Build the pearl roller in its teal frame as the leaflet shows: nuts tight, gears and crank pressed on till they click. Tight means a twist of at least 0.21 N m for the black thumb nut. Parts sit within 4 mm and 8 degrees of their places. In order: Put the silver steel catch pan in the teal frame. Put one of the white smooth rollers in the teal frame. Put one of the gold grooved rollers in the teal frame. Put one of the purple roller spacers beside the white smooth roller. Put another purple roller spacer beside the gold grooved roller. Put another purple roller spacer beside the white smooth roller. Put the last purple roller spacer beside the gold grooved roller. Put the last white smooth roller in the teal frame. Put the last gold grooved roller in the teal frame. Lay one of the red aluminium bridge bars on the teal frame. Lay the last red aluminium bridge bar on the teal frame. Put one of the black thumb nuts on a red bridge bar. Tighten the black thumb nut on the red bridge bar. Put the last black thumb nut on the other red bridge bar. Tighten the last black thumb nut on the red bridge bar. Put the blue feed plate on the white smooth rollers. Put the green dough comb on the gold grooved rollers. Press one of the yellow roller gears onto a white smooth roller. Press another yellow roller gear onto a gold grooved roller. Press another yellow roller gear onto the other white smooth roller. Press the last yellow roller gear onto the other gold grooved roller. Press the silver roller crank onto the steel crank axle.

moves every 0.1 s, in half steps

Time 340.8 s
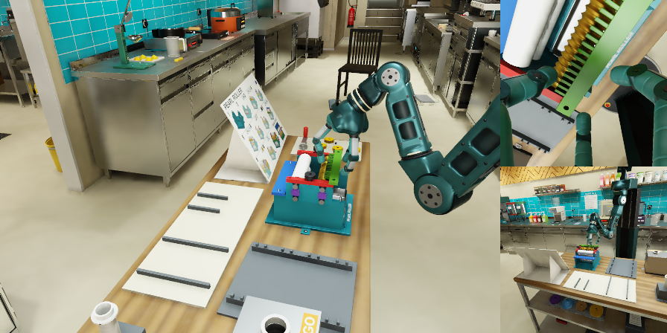C528 R552605453488599504595513472062t500461652i534520653m466520652e598602412

R500498500
hold
R502498500502498502500t500503500i497498500m502499500
R506490504511492507500t500508500i493496500m507496500
R515482509521486514500t500512500i489494500m510494500
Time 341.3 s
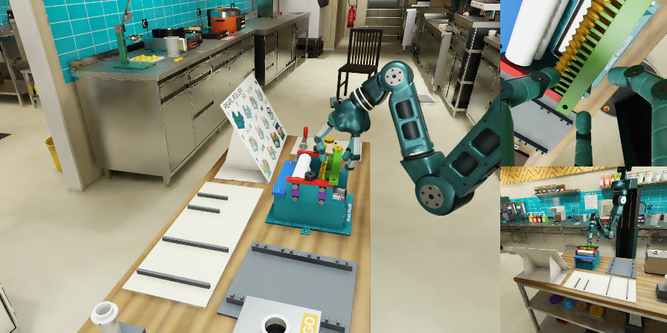C528 R552604454484598509596517476054t500466653i531518653m469518652e599603411

R524482520534480521500t500512500i489494500m510494500
R530488528542476527500t500507500i490494500m510494500
R535496533548476528500t500505500i495497500m504498500
R537502535550478528500t500503500i497498500m504498500
R533506533548480526500t500503499i496498498m503498499
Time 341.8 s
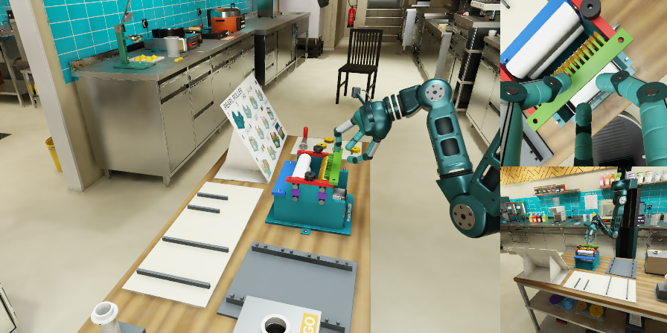C528 R560601463458582540590543508030t500477653i520512653m479512652e611608398

R529510532544482525500t500506498i492495497m507496497
R522514528542486523500t500501500i499499500m501500500
R518516527542490523500t500499501i502501501
R514520523542494523500
R512522521540496521500
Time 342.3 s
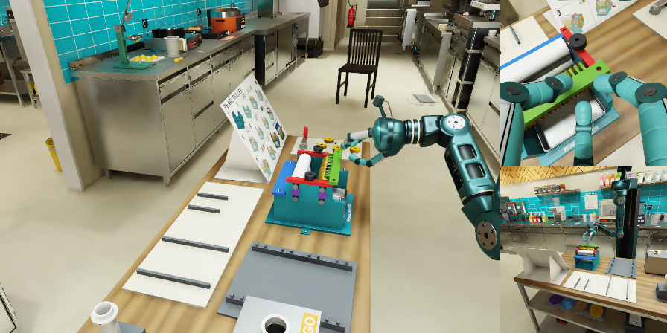C528 R564605470439552560578553535027t500478653i519511652m481511652e616609382

R509526517540496519500
R507526511538498519500
R502528498533502517500
R499526488529504514500
R499520482525504510500
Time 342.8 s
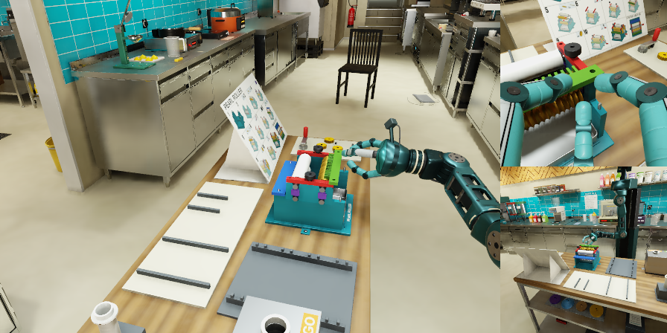C528 R565611470433522571570551550028t500478653i519511652m481511652e616608373

R499512484519504507500
R499508492510502503500
R500504498502500502500
hold
hold
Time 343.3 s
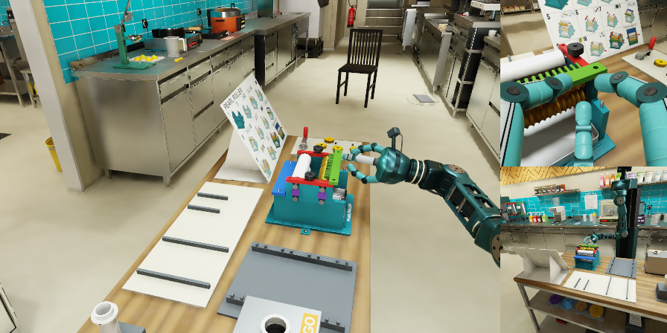C528 R565612469434516573569550552028t500478653i519511652m481511652e616608370

R485498491500492500500
R470500482500484500500
R462500477500478500500
R460500475500478500500
R464500479500480500500
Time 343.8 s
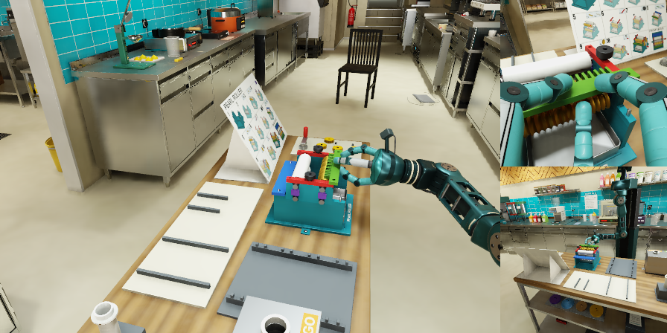C528 R557612464423516562561550562028t500478653i519511652m481511652e616608373

R473500484500486500500
R485500491500492500500
hold
hold
hold
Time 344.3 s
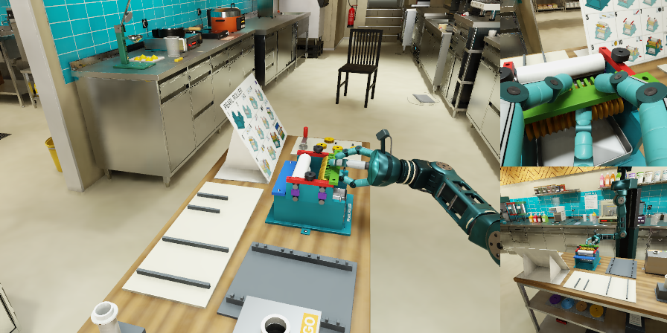C528 R554612462420516558557550565028t500478653i519511652m481511652e617608374

Rt500505500i496498500m504498500
hold
Rt500505500i496498500
Rt500505500i496498500m504498500
Rt500505500i496498500m504498500
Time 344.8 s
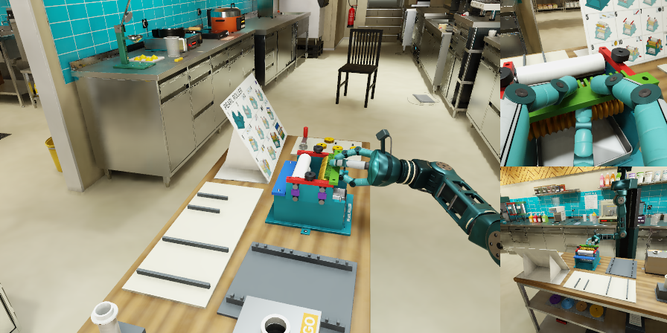C528 R554612462420516558557550565017t500484653i515508652m485509652e617608374

Rt500505500i496498500m504498500
Rt500505500i496497500m501500500
Rt500501500i495497500
Rm500500499
Rt500499499i495497499
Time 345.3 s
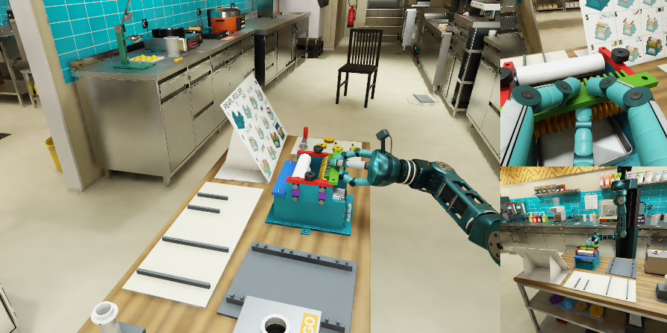C528 R554612462420515558557550565012t500487653i510506653m484509653e617608374

Ri494497499
Ri494497499
Rt500503499i496497497m504498498
Rt500508497i491495494m510494496
Rt500512495i486492490m515491492
Rt500510494i485491489m516491491
Rt500509495i484491490
hold
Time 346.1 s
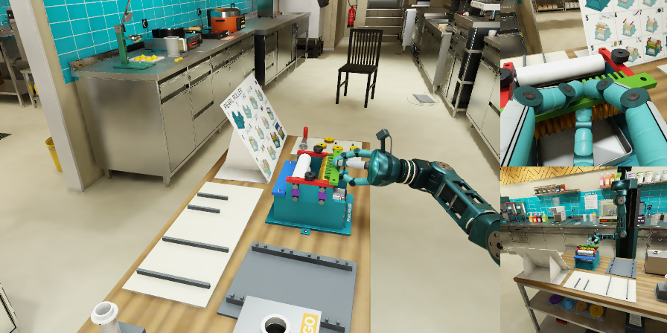C528 R554611462420515558557549565005t500492650i507504652m485508652e617608374

hold
hold
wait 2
R508496497500500502500
R516492495
R527500492504500504500t500506497i488493492m514492493
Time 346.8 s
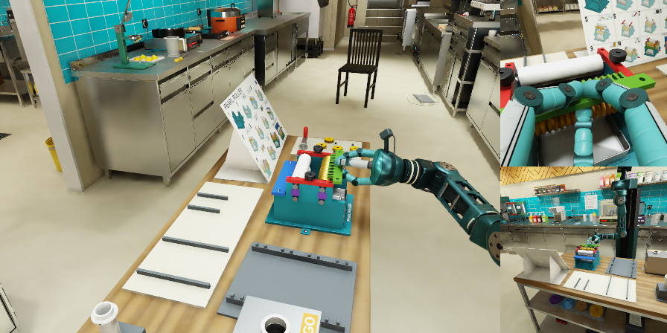C528 R556611461420514559557550565005t500493650i507504652m485508652e616608374

R531512491504502506500t500504498i490494494m511493494
R524526494504502506500
R510536497
R500536500500500500500
R498526500
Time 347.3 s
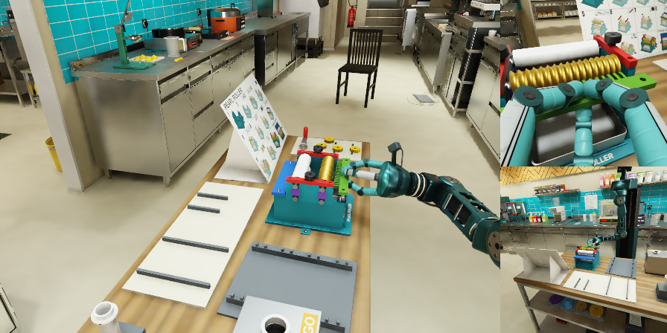C528 R560618460420510559556550566005t500492650i507504652m485509652e616608373

R498514500
hold
hold
hold
R500500502500500498500
R498502502498502496500
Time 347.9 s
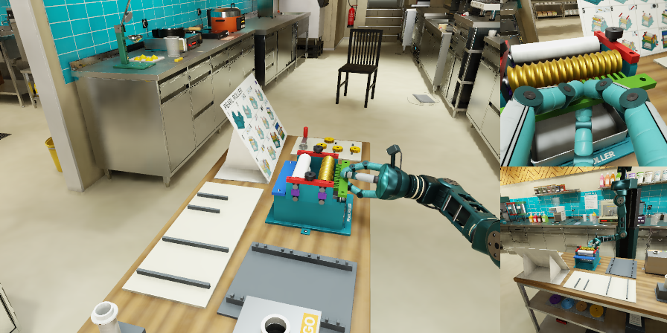C528 R560619460420511559556550566005t500492650i507504652m485509652e616608373

R496504502
R498508500
R500510500
R500510500
R500510500
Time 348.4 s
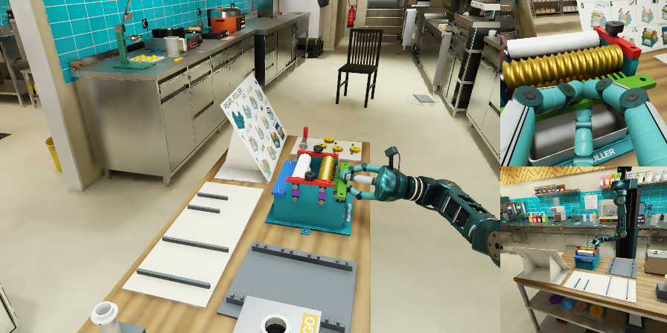C528 R560621461421512560557549565005t500492650i507504652m485509652e616608373

R500510500
R500510500
R500512500
R500510500
R500508500
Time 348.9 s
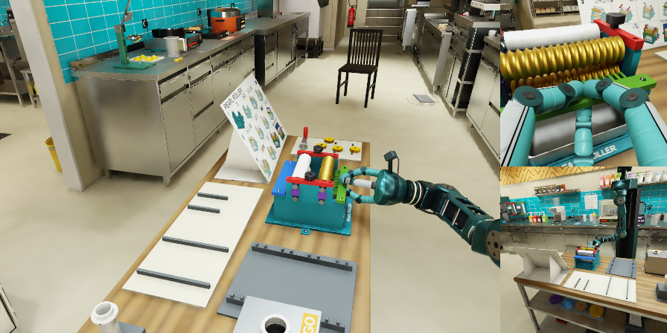C528 R560624461421512560557550565005t500492650i507504652m485509652e616608374

hold
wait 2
Rt500500499i495497496m508495496
Rt500493501i504502499m502499499
Rt500488502i510506500m498501500
Rt500488502i511506501m497502500
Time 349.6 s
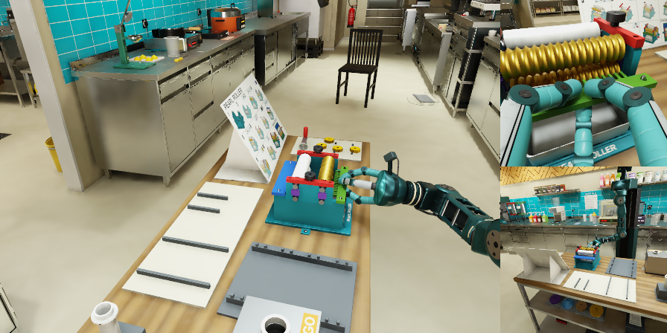C528 R560625461421513560557549565012t500487651i510506651m485509652e616608374

Ri510506501
Ri505503500
Rt500500501i501501500
R502500502500502500500t500501500
R517500511500510500500
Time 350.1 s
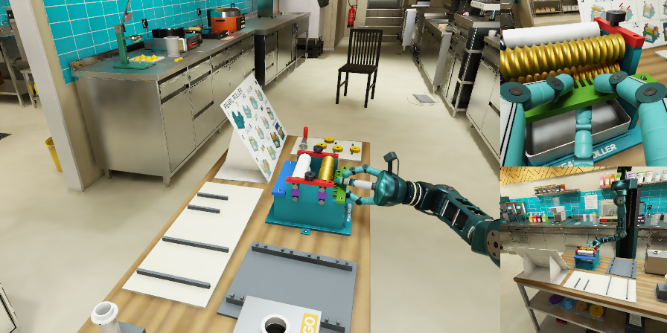C528 R560625461421513560558550565025t500479653i518511652m482510652e616608374

R534500519500520500500
R548500528500526500500
R552498528500528500500
R536498519500520498500
R513500507
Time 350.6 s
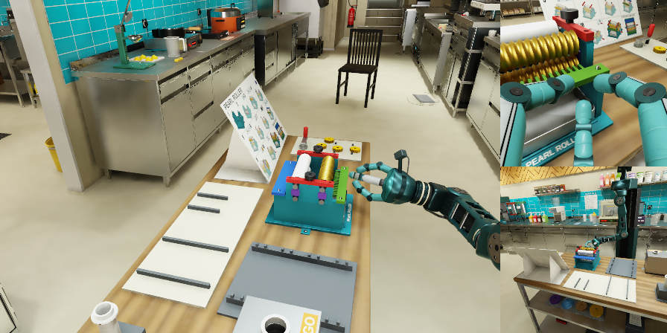C528 R571625467434513574569549553024t500480652i518510652m482510652e614608370

hold
hold
hold
R504496500516496499500t500496500i502501500m498501500
R506490498532490495500t500491500i507504500m493504500
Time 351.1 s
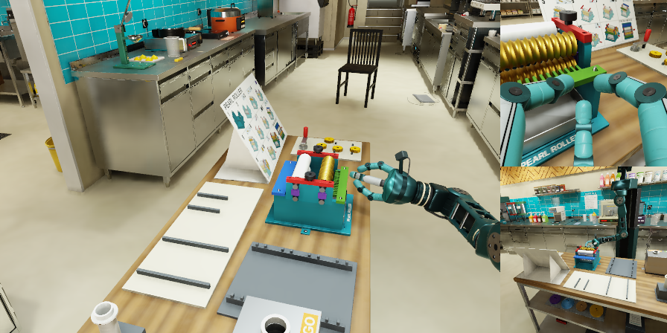C528 R571624467434508574569545557027t500478652i519511652m481511652e614608371

R505482490548486492500t500488500i510506500m490506500
R502474480557482489500
R491464467567480491500m495503500
R480460455573476490500i502501500
R465460443577474490500
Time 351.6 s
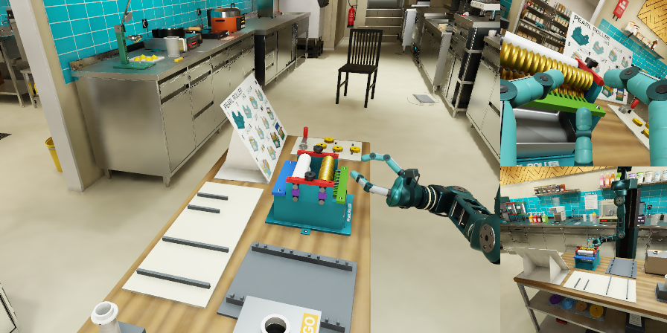C528 R569615458421476557559498581048t500468652i528516652m472516652e615609377

R455460433578474492500
R444464428578472494500
R440468425578472494500
R438472423578472496500
R437476421576470496500
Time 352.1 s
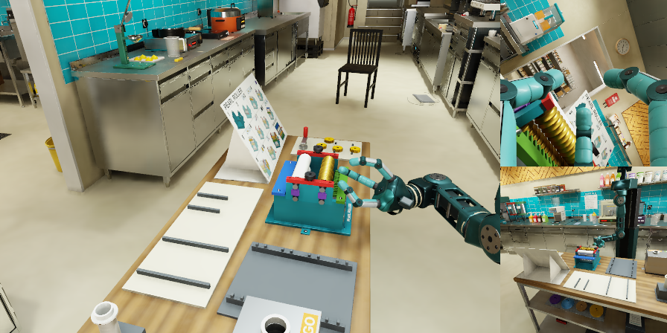C528 R553606437411456510538439570048t500468652i528516652m472516652e616609379

R438480423576470498500
R440484423576470498500
R442488424576468498500
R446492426574468498500
R450496432574468500500
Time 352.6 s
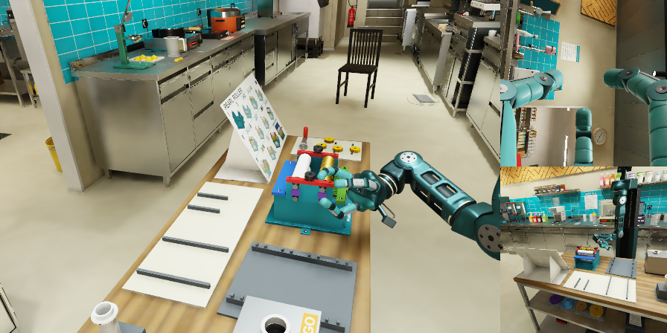C528 R538603416415468458523406524048t500468652i528516652m472516652e616609383

R453498438574466502500
R457500443574466502500
R462504447574466502500
R466508451574464502500
R468510456573462504500
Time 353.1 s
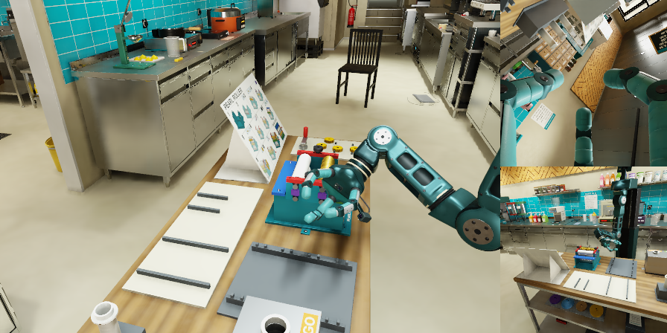C528 R528605401435509424527410467048t500468652i528516652m472516652e611609390

R469512460571462504500
R471514464571462506500
R473514466571462506500
R477514468571460506500
R478514470569460505500
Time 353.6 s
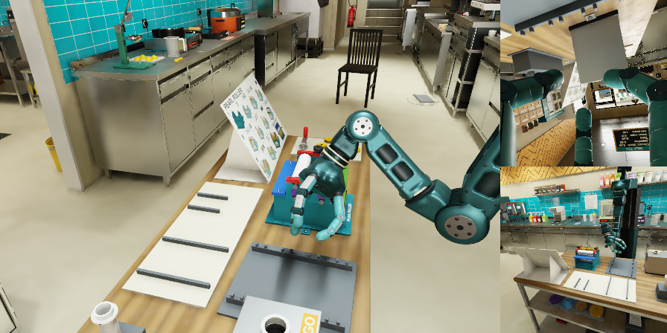C528 R522611392462556427550446433048t500468652i528516652m472516652e600607394

R480516472569460505500
R480516474569458507500
R482514473569456507500
R484514473569458505500
R486512475569458505500
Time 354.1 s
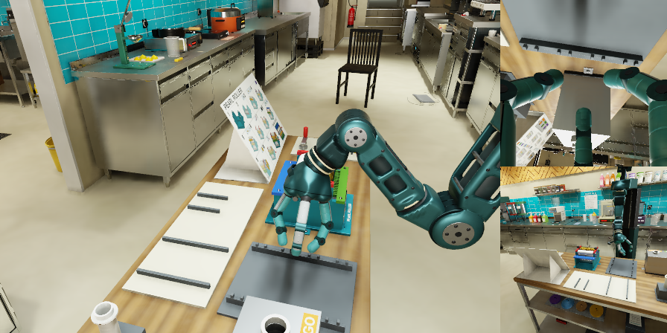C528 R518615386480589458576487436048t500468652i528516652m472516652e592605389

R490512479563462505500
R492510481554466504500
R495508484542472503500
R495504490532480501500
R498502496516488501500
